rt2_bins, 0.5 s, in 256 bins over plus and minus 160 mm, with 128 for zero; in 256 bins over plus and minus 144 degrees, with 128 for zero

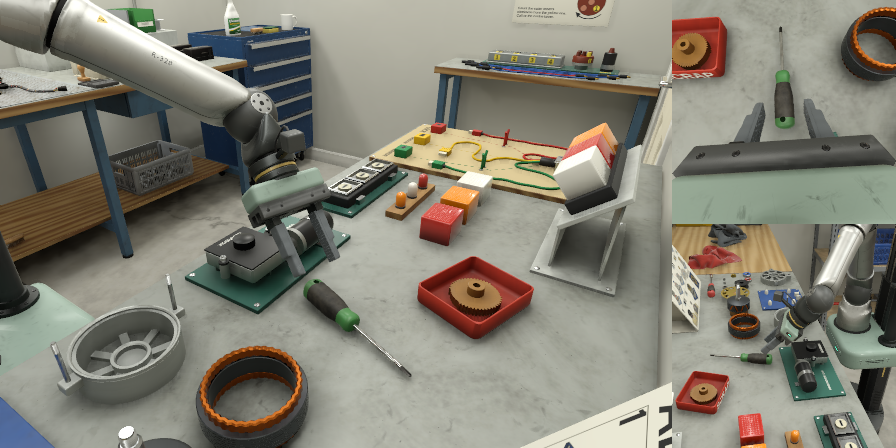R 466 365 73, 63 -18 -76, -28 -96 0, 49. Base. Camera 784 -44 415, -50 72 -48, 82 57 0

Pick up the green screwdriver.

0 137 127 88 128 128 127 141 128 128 128
